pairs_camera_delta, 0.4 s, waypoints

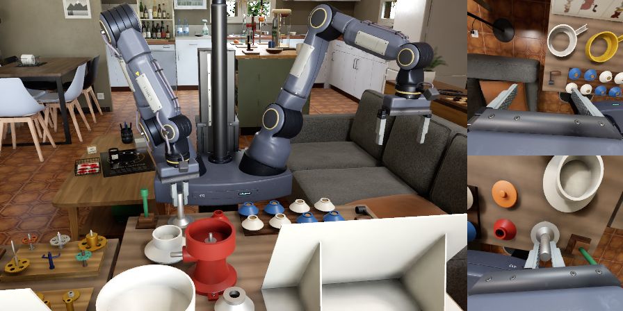R -159 134 1136, 0 93 36, -92 14 -37, 19. L 459 -45 1059, -1 93 36, -99 4 -12, 110. Base. Camera 614, 0 -93 -36

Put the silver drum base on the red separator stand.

R: position x=+12 y=-90 z=-65 grip=-19 | L: position x=+0 y=+0 z=+0 rotation rx=-0.1 ry=+0.0 rz=+0.0 | base forward=+0 left=+0 turn_left=+0.0
